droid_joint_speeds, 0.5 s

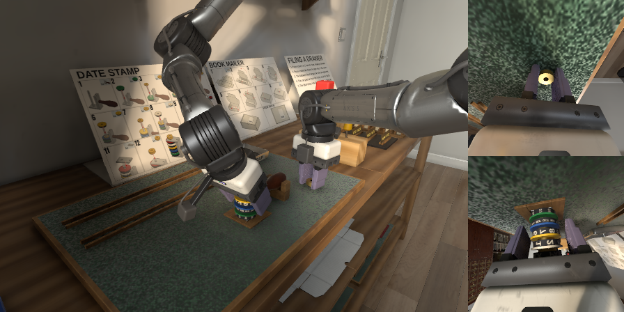R joints 40 23 -81 82 74 -90 57, 341 -95 878, -55 -1 -84, 2 -100 0, 63. L joints 41 2 -119 101 35 -79 109, 142 -64 853, 0 0 -100, 16 99 0, 25. Torso joints 550. Base. Camera 719 208 1157, -69 -62 -37, -67 74 1

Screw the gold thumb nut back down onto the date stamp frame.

[0.04, 0.05, 0.03, 0.16, 0.04, -0.08, 0.09, 0.33, 0.00, 0.00, 0.00, 0.00, 0.00, 0.00, 0.00, 0.81, 0.000, 0.000, 0.000, 0.000]
